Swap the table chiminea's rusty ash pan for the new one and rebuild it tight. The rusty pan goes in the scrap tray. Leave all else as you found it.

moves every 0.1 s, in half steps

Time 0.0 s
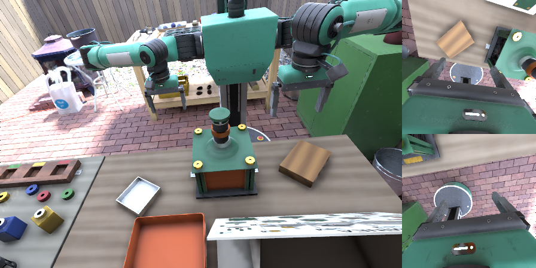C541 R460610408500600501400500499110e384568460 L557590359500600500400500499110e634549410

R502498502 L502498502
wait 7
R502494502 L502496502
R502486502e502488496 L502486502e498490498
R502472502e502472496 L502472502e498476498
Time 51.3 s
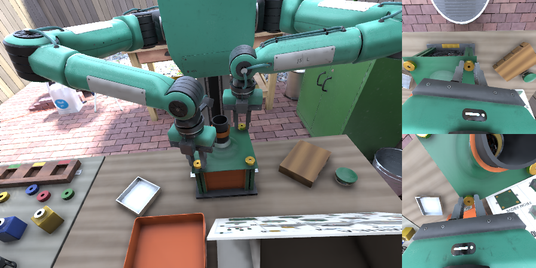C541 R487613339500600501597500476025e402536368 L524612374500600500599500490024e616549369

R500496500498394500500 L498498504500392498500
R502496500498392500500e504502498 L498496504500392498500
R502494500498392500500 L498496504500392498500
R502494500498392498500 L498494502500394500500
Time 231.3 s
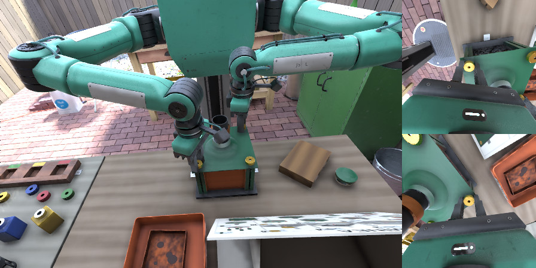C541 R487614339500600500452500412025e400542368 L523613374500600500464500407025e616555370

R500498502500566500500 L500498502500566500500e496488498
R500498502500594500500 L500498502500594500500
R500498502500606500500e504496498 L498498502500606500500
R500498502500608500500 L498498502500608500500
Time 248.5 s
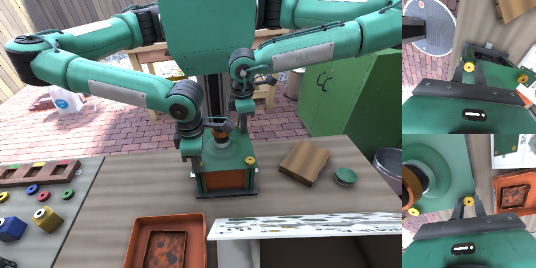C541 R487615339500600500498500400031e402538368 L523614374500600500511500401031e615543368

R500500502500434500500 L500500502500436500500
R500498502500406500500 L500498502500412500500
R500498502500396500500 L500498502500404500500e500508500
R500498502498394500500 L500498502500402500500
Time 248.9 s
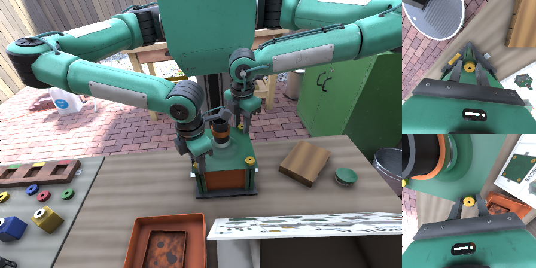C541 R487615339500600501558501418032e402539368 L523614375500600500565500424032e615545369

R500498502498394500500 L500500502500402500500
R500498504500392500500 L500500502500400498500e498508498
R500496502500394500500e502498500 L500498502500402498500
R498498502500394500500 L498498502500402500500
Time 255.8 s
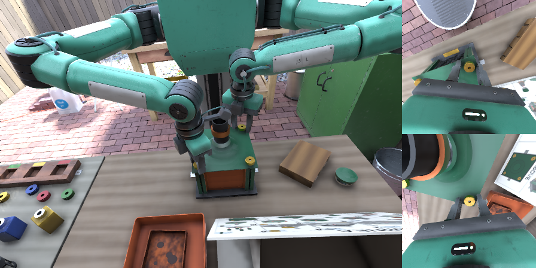C541 R487615339500600500547500412038e401539368 L523614374500600500585500447038e615545369

R498470504500500500540 L502470502
R486462514498500500540 L514464496500494500500
R471462525500500500531 L532466487500486498500
R449466543 L557478476500478498500
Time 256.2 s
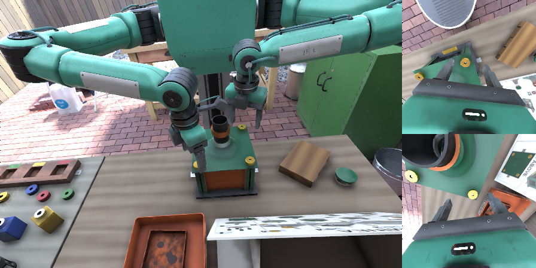C541 R484608342500600500547500412090e397535370 L527608373500600500587500452072e619542371

R430474558 L577492464498472500500
R420478566 L589506459500468500500
R416478568 L593520455500466500500
R414482568 L593532455500466500500
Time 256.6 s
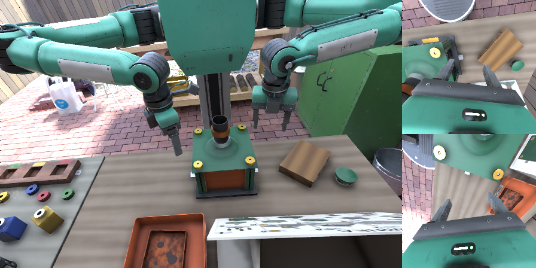C541 R467603355500600500547500412090e379533382 L546609364500600500596500473072e636543384

R416484568 L593538457500466498500
R426484560 L591542457498466498500
R439486550 L589544457498468498500
R455490537500500502500 L589544459500468500500
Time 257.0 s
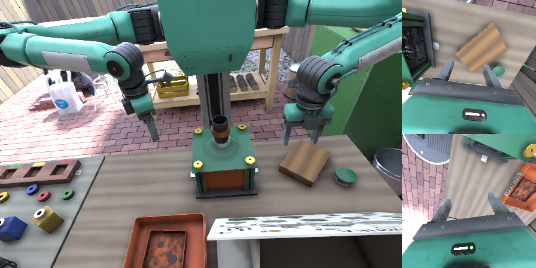C541 R451600367500600500547500412090e364534398 L566618354500600500600500499072e648548396

R471492523 L589544457500466500500
R486496512 L591544457498466498500
L587542459498468498500
L577536464498472500500
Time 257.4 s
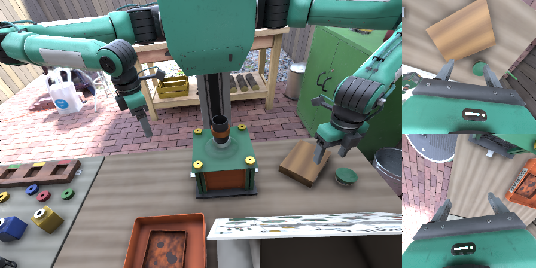C541 R447599370500600500547500412090e360534403 L586628344500600500597500524072e653551405

R500498502 L563530470498476500500e510504512
Re502498500 L547520479500482498500e504500504
L530510487500488498500
L512502494
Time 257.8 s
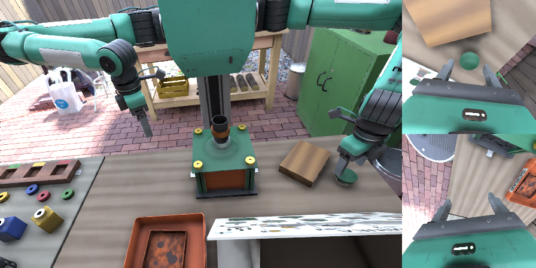C541 R447599370500600500547500412090e361534403 L597633339500600500593499538072e655552408

L504502500
hold
hold
hold
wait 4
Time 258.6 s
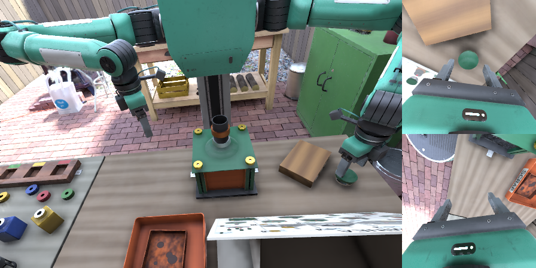C541 R447599370499600500547500412090e361534403 L598634339501600500592499538072e655552408

Re500510500 L498508502e498514496
L498520500
L498528500
L498532500
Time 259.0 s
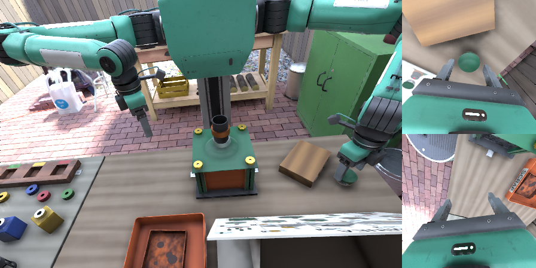C541 R447599370499600500547500412090e361535404 L597639339501600500592499538072e655555407

L498530504
L498520502
hold
L500502502
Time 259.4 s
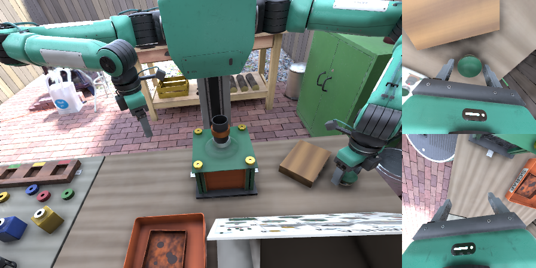C541 R447599370499600500547500412090e361535403 L597643339501600500592499538072e654557406

hold
hold
L500498502500500502460
L500498502500500502460
L500498502500500500460
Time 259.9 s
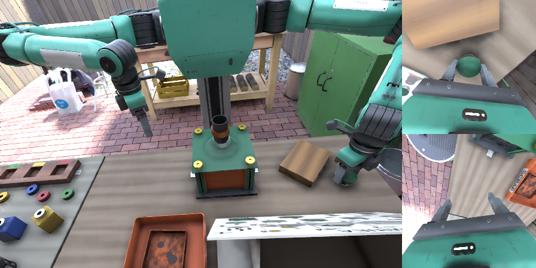C541 R447599370499600500547500412090e361535403 L597643339500600500592500538054e654557406

L500498502500500500490
L500498502500500500490
L500498502500500500490
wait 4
L498486502
L492470504498502500500
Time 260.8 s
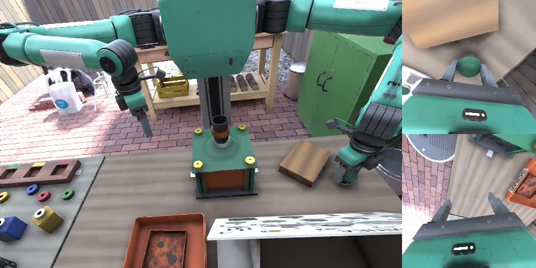C541 R447599370499600500547500412090e361535403 L597641339500600500593500538054e654557406

L478456505498508500500
L458446509500512500500
L438438514500516500500e483476471
L423434518500520500500e477474463
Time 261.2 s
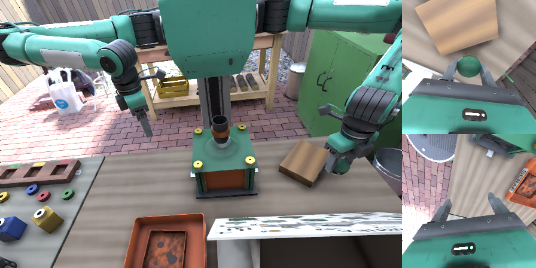C541 R447599370499600500547500412090e361535403 L587629341500600499596500528054e653553404

L415432518500520500500
L413432519502520500500
L415434520502522500500
L415436520500522500500
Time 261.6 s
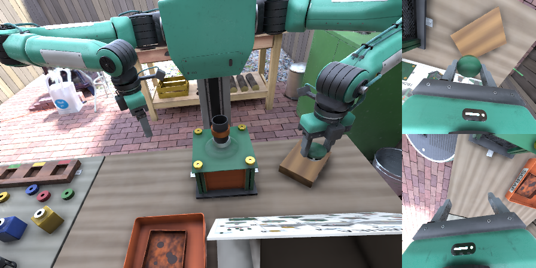C541 R447599370499600500547500412090e361536404 L568615344500600500599500512054e647548395

L415434520500520500500
L415432520500520500500
L415434520500520500500e443466448
L415434518500520502500e439462450
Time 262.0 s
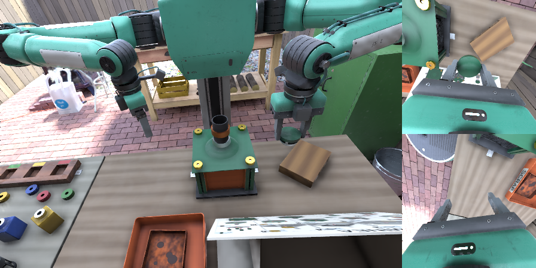C541 R447599370499600500547500412090e361536404 L549601348501600500600499497054e637542384

L415434518500520502500e441466454
L415436520500520500500e433468454
L415434520500520500500e427466456
L415436520500520500500e427466460
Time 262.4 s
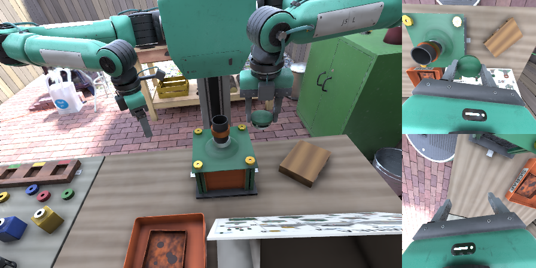C541 R447599370499600500547500412090e361535403 L532588351501600500599499483054e622534374

L413442519500520502500e423468464
L411452519500520502500e419474466
L419462520500518502500e423478472
L431474518500516500500e435482478
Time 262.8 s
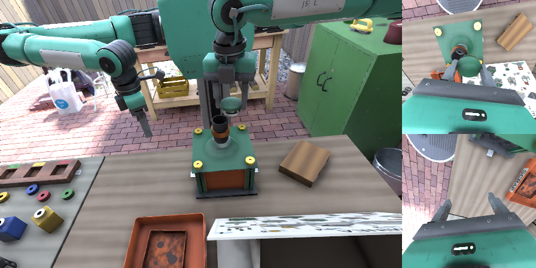C541 R446599370500600500547500412090e361535403 L511577355500600500595500467054e605527367

L452482513500510500500
L470488509500506502500
L488494506500504502500
L498498502
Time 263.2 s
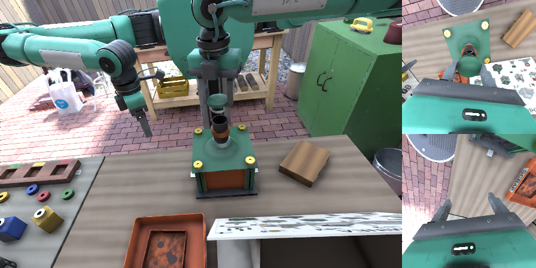C541 R447599370500600500547500412090e361535403 L505575357500600500593500463054e598525364

hold
hold
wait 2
L504498504
L506500504
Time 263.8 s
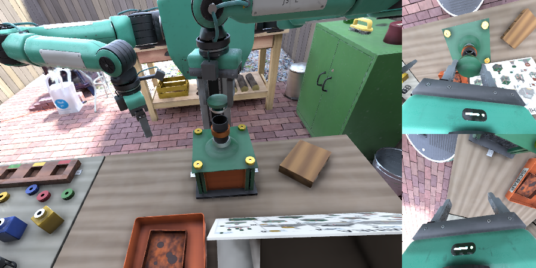C541 R447599370500600500547500412090e361535404 L505575357500600500593500463054e598525364

hold
hold
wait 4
L502508502496500492500
L502518500492500484500
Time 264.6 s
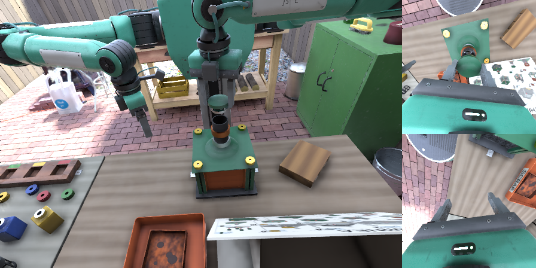C541 R447599370500600500547500412090e361535404 L505576357502600499593498463054e597525364

L502526500493500480500
L502530500493500482500
L502526502494500490500
L502518502
